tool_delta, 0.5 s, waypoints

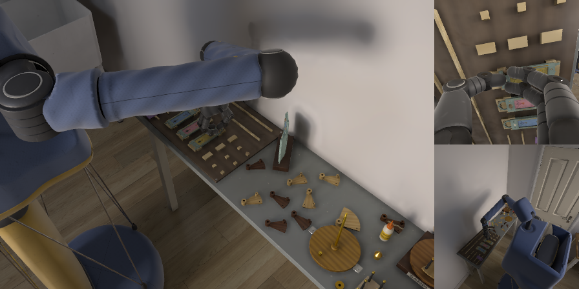R -65 1185 1119, 1 100 -1, -89 1 -46, 0, tips 0 -12 158, 15 10 161, -15 7 159. Base. Camera 2033, -4 75 66, 100 5 0

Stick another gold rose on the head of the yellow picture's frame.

R470499516500500501501t500502499i500497498m500500500 B500500500
